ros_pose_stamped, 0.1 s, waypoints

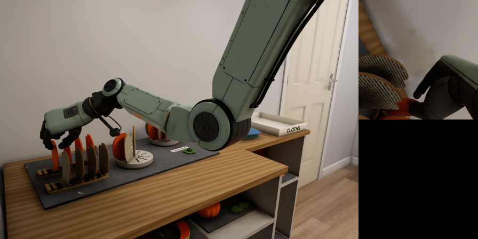R 694 251 118, 64 11 -76, 2 99 16, 2, tips 20 41 149, 21 71 151, 8 52 90, -13 48 80. Base. Camera -109 386 386, 77 -59 -24, -60 -80 2
pose: {position: {x: 0.6939, y: 0.2510, z: 0.1183}, orientation: {x: 0.036, y: 0.937, z: 0.073, w: 0.339}}
gripper: {position: 0.0020}
thumb: {thumb_x: 0.0196, thumb_y: 0.0407, thumb_z: 0.1489}
index: {index_x: 0.0212, index_y: 0.0714, index_z: 0.1506}
middle: {middle_x: 0.0083, middle_y: 0.0522, middle_z: 0.0897}
ring: {ring_x: -0.0133, ring_y: 0.0482, ring_z: 0.0796}
base: {forward: 0.0000, left: 0.0000, turn_left: 0.000}

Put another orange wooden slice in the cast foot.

pose: {position: {x: 0.6972, y: 0.2498, z: 0.1140}, orientation: {x: 0.036, y: 0.938, z: 0.073, w: 0.337}}
gripper: {position: 0.0000}
thumb: {thumb_x: 0.0196, thumb_y: 0.0459, thumb_z: 0.1488}
index: {index_x: 0.0221, index_y: 0.0664, index_z: 0.1505}
middle: {middle_x: 0.0083, middle_y: 0.0528, middle_z: 0.0889}
ring: {ring_x: -0.0133, ring_y: 0.0482, ring_z: 0.0797}
base: {forward: 0.0000, left: 0.0000, turn_left: -0.001}
